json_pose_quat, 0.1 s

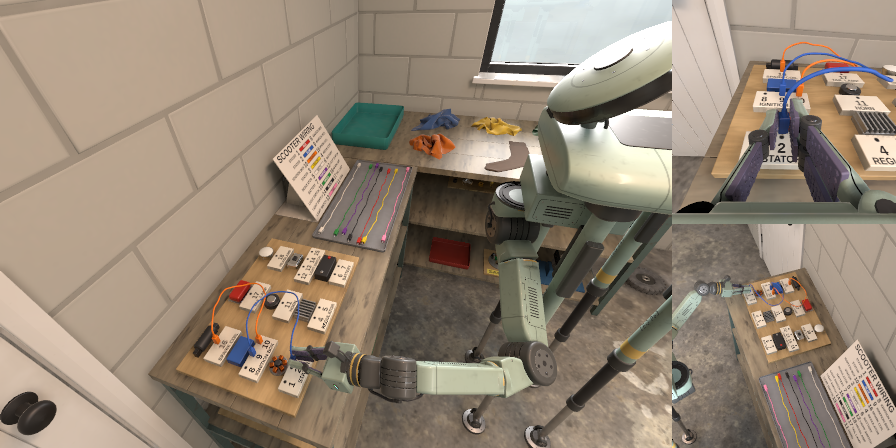R 678 503 96, 94 -3 -34, -1 -100 5, 12. Base. Camera 439 808 812, 28 -71 -64, -94 -33 -5
{"arm": {"position": [0.678, 0.503, 0.096], "rotation": [0.027, 0.820, 0.010, 0.572], "gripper": 0.012}, "base": [0.000, 0.000, 0.000]}

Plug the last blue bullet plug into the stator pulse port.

{"arm": {"position": [0.690, 0.502, 0.091], "rotation": [0.023, 0.819, 0.008, 0.573], "gripper": 0.007}}
